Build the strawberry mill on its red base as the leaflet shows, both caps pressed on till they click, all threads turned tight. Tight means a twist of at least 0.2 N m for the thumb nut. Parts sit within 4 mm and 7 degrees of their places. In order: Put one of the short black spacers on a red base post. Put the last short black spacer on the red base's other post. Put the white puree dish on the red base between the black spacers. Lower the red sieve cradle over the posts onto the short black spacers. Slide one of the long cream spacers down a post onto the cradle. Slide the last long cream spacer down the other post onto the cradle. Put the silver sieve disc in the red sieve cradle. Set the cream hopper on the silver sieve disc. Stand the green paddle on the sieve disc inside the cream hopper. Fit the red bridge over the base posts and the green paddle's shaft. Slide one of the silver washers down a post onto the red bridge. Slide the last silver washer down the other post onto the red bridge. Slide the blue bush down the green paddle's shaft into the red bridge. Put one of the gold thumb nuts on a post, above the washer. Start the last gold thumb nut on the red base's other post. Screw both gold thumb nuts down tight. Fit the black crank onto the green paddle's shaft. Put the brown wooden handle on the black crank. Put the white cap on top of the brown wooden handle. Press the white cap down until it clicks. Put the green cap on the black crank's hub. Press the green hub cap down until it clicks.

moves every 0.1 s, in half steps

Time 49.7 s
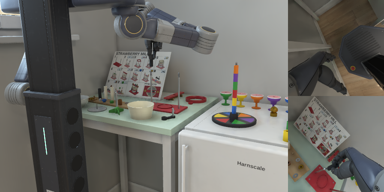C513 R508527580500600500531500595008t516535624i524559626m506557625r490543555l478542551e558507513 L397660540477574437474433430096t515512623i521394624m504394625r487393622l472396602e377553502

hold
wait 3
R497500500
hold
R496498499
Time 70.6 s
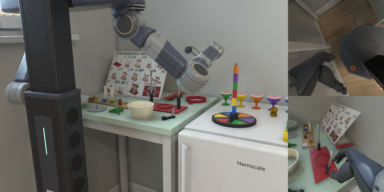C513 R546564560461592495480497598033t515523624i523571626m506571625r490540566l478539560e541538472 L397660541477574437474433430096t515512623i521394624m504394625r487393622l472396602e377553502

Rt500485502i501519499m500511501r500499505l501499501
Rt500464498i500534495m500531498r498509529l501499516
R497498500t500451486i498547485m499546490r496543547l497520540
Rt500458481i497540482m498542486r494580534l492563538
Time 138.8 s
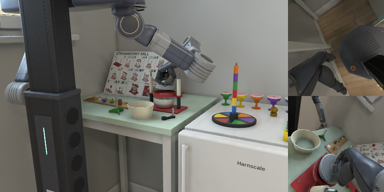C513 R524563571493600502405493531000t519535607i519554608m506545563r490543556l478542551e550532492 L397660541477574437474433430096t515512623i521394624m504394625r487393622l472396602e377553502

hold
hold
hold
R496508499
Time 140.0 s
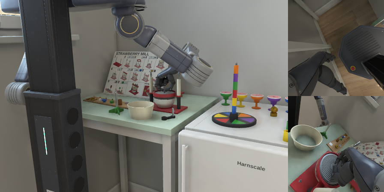C513 R523571571494600502405494531000t519535607i519554608m506545563r490543556l478542551e548535491 L397660541477574437474433430096t515512623i521394624m504394625r487393622l472396602e377553502

R499500499
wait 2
Rt500504498i501496498
Rt500501499i500499499
Rt500499500i500501500
Rt500498500i499502500
Rt501496501i500503500
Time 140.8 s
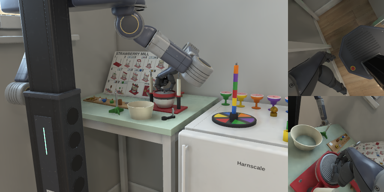C513 R523571571494600502405494531001t518534606i519555608m506545563r490543556l478542551e548535491 L397660541477574437474433430096t515512623i521394624m504394625r487393622l472396602e377553502

Rt501495501i500504500
Rt499494500i499509500m500499505r500498503l500499504
Rt499498499m500498507r500497504l500499503
Rm500498507r500498507l501498505
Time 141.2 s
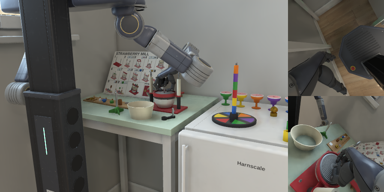C513 R523571571494600502405494531011t518528607i518564608m506544567r490541559l478541553e548535491 L397660541477574437474433430096t515512623i521394624m504394625r487393622l472396602e377553502

Rm500500506l500500503
Rm500500505r500500504l500500503
Rl500500502
R499494499r500500502e506492500
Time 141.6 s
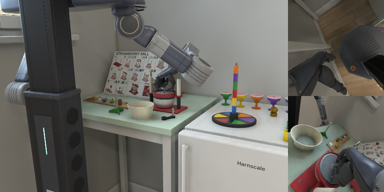C513 R523571571494600502405494531010t518529606i518565608m506543574r490540564l478540557e548535491 L397660541477574437474433430096t515512623i521394624m504394625r487393622l472396602e377553502

R499478499r500500502l500500501e510486501
R499460499l500500501e513482504
R499442499e517476509
R499428499e520470511
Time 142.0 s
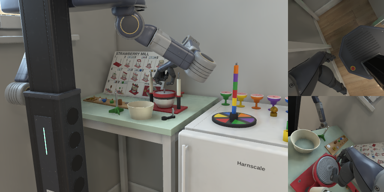C513 R523561571495600502405494531010t518529606i518565608m506543574r490540566l478540558e551531492 L397660541477574437474433430096t515512623i521394624m504394625r487393622l472396602e377553502

R497424497e520466511
R497428497l501499501
R499438499
R497452500
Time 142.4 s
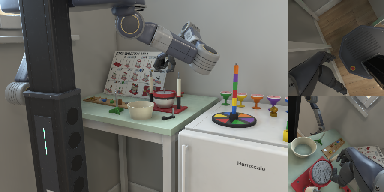C513 R523547571495600502405494531010t518529606i518565608m506543574r490540566l479539559e554524494 L397660541477574437474433430096t515512623i521394624m504394625r487393622l472396602e377553502

R497474500
R499492499
hold
hold
hold
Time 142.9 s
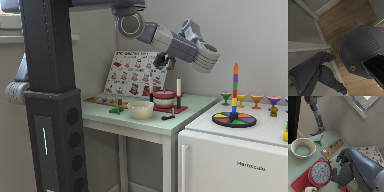C513 R523544571494600502405494531010t518529606i518565608m506543574r490540566l479539559e555523495 L397660541477574437474433430096t515512623i521394624m504394625r487393622l472396602e377553502

hold
Rt499498502i499503501m500501501
Rt500487511i499515505m499504512r500499505l500500501
Rt500465516i500537509m498527535r498509529l500500515
Rt498446503i502550501m498564537r496544547l497520540
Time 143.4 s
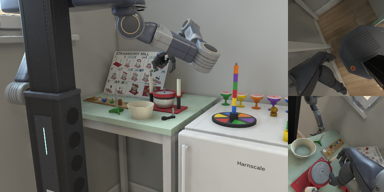C513 R523544571494600502405494531054t518506621i517592617m505557601r490542586l479538569e555523495 L397660541477574437474433430096t515512623i521394624m504394625r487393622l472396602e377553502

Rt497450490i504543495m499578520r496580534l492562539
Rt495469485i504527490m500556500r498575510l490583507
Rt499488490i502513494r502548491l491563484
Rm500510495r502519491l499525484
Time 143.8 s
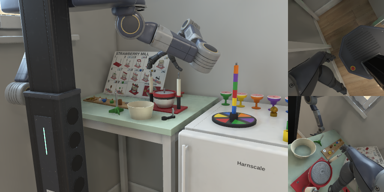C513 R523544571494600502405494531096t514465608i521628608m504625611r486623609l469617592e555523495 L397660541477574437474433430096t515512623i521394624m504394625r487393622l472396602e377553502

Rt501499498r501508495l501506494
R493486493499498499500t500504504i500495504m500498503r500498503l503500501
R483466483499494499500m500496504r500496504
R466468466500490497500m500496504e506488489
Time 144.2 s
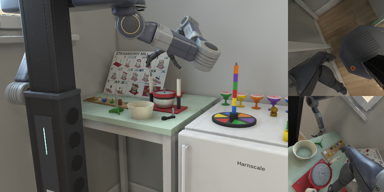C513 R521540569495600501404495528096t515467610i521625611m504626612r487626609l471621588e556521495 L397660541476574437474433430096t515512623i521394624m504394625r487393622l472396602e377553502

R448490444500488497500t500502501i500498502m499500500e497504472
R438512432500488497500t501507504i500495503m500499500e488522462
R435524429500488497500t500501500i500499500e480532460
R437532430499488499500t500504502i500497501m500498501e476534459
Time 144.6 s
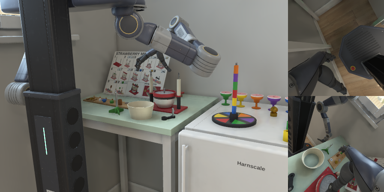C513 R510542556498600501402497520096t515471613i521622613m504625612r487626609l471621588e554525488 L397660541477574437474433430096t515512623i521394624m504394625r487393622l472396602e377553502

R440540436499488499500t500497499i500502499m500500501e472536457
R444550440499488499500t500499500i500500501m500501500e468540456
R448560444499488499500t500503502i500498501m500499500e461542454
R459566456499490499500t500499499i500501499m500501500e459538456
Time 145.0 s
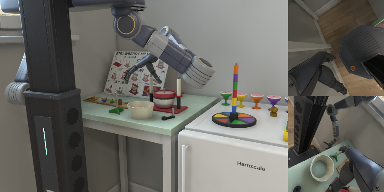C513 R497554542499600500401499511096t515471613i521622613m504624613r487626609l471621588e546534477 L397660541477574437474433430096t515512623i521394624m504394625r487393622l472396602e377553502

R473568470500492497500t500498499e462530462
R483562483500492497500m500501500
R493550493
R499534499
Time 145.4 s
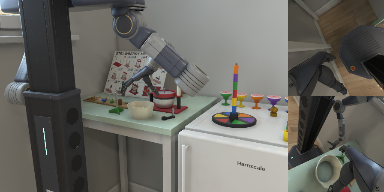C513 R493568538500600500400500506096t515469612i521624612m504625613r487626609l471621588e539539471 L397660541477574437474433430096t515512623i521394624m504394625r487393622l472396602e377553502

R500522500
R500512500
R500504500500500500500
hold
hold
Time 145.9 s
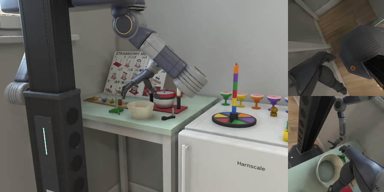C513 R494571538500600500400500506096t515469612i521624612m504625613r487626609l471621588e538540470 L397660541477574437474433430096t515512623i521394624m504394625r487393622l472396602e377553502

hold
hold
R497514500
R497528500
R497530500
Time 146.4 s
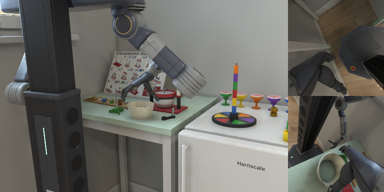C513 R493575538500600500400500506096t515469612i521624612m504625613r487626609l471621588e537540469 L397660541477574437474433430096t515512623i521394624m504394625r487393622l472396602e377553502

R499530499
R499528499
R500524500
R499514499
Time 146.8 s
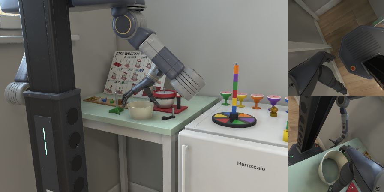C513 R494580538500600500400500506096t515469612i521624612m504625613r487626609l471621588e535541468 L397660541477574437474433430096t515512623i521394624m504394625r487393622l472396602e377553502

hold
hold
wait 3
R501500501
hold
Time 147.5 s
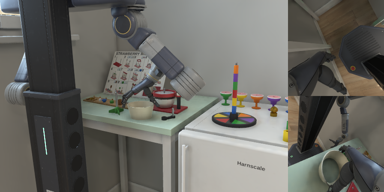C513 R494581538500600500400500506096t515469612i521624612m504625613r487626609l471621588e535541467 L397660541477574437474433430096t515512623i521394624m504394625r487393622l472396602e377553502

hold
hold
Rt495505503i501498502m500498502r499498502
Rt496511506i502495503m500495502r498494503
Rt497511506i502494503m499494502r497494503
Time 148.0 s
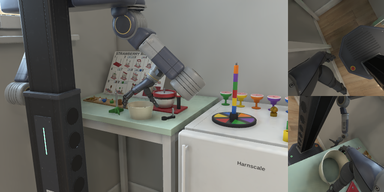C513 R494581538500600500400500506096t511475615i522621614m504622615r486622611l471621588e535541467 L397660541477574437474433430096t515512623i521394624m504394625r487393622l472396602e377553502

Rt498509505i501494503m499494502r498494503
Rt499509505i501494503m500495502r500494503
Rt498509504i501494503m500496502r500494503
Rt496511504m500495502r501494502
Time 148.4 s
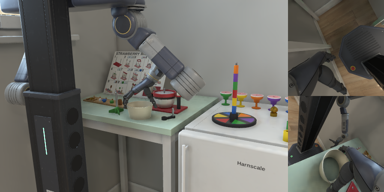C513 R494581538500600500400500506096t509481619i524618615m503617616r485615615l471621588e535541467 L397660541477574437474433430096t515512623i521394624m504394625r487393622l472396602e377553502

Rt494513504r500494502
Rt495514504r500494502
Rt495515504r500494502
hold
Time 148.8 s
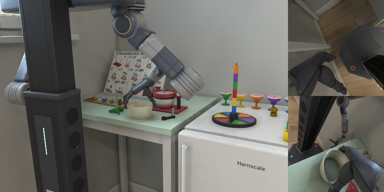C513 R494581538500600500400500506096t503482619i524618615m503617617r485613615l471621589e535541467 L397660541477574437474433430096t515512623i521394624m504394625r487393622l472396602e377553502

R497500500
R497498500
R499490499
R499476499
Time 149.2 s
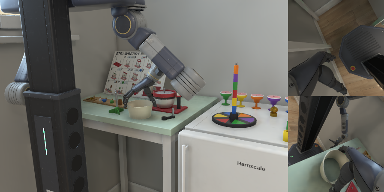C513 R494579538500600500400500506096t502482618i524618615m503617617r485613615l471621589e536541468 L397660541477574437474433430096t515512623i521394624m504394625r487393622l472396602e377553502

R499458499500504500500
R499442501500510500500
R500424503500520500500
R503410503500528500500
